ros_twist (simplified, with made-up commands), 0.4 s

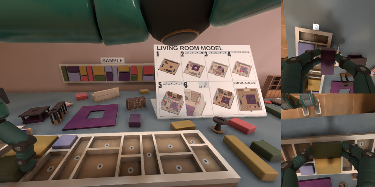R 361 218 46, 0 0 -100, 12 99 0, 68, tips 0 -46 145, 12 39 147, -12 39 146. L 468 401 103, 1 -1 -100, 100 2 1, 30, tips 0 23 145, 12 -24 146, -12 -24 146. Base. Camera 197 -14 228, 93 -14 -33, -15 -99 0

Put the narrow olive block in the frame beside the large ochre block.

right_twist: {linear: {x: 0.000, y: 0.000, z: -0.009}, angular: {x: 0.00, y: 0.00, z: 0.00}}
right_gripper: {position: 0.053}
right_thumb: {thumb_x: 0.000, thumb_y: 0.000, thumb_z: 0.000}
right_index: {index_x: 0.000, index_y: 0.000, index_z: 0.000}
right_middle: {middle_x: 0.000, middle_y: 0.000, middle_z: 0.000}
left_twist: {linear: {x: 0.000, y: 0.000, z: 0.000}, angular: {x: 0.00, y: 0.00, z: 0.00}}
left_gripper: {position: 0.016}
left_thumb: {thumb_x: 0.000, thumb_y: 0.001, thumb_z: 0.003}
left_index: {index_x: 0.000, index_y: 0.000, index_z: 0.000}
left_middle: {middle_x: 0.000, middle_y: 0.000, middle_z: 0.000}
cmd_vel: {linear: {x: 0.000, y: 0.000}, angular: {z: 0.000}}
